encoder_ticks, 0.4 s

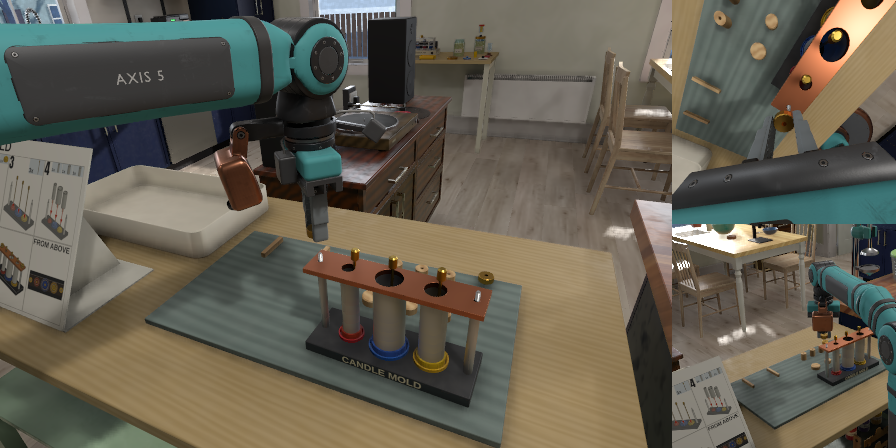R joints 28 0 93 0 87 -157, 590 -279 207, 0 0 -100, -77 -63 -1, 26. Camera 120 -495 489, 82 32 -48, 34 -94 -5
2366,2048,3103,2052,3038,259,26

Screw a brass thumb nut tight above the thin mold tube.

2371,2032,3132,2053,3027,181,17
